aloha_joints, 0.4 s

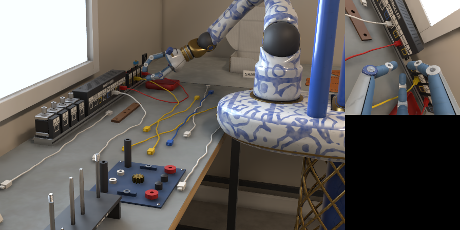R joints 82 58 43 108 -111 -26 103, 555 -259 87, 82 30 -49, 49 -80 33, 26, tips 0 -21 146, 18 10 146, -18 11 147. Torso joints 585. Base. Camera -40 1513 527, 26 -92 -31, -96 -28 2
[1.433, 1.004, 0.746, 1.880, -1.930, -0.452, 1.797, 0.18, 0.000, -0.021, 0.146, 0.018, 0.010, 0.146, -0.018, 0.011, 0.147, 0.585, 0.000, 0.000, 0.000]

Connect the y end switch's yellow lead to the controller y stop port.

[1.392, 0.964, 0.694, 1.949, -2.147, -0.646, 1.802, 0.18, 0.000, -0.020, 0.147, 0.018, 0.011, 0.146, -0.017, 0.011, 0.147, 0.585, 0.000, 0.000, 0.000]
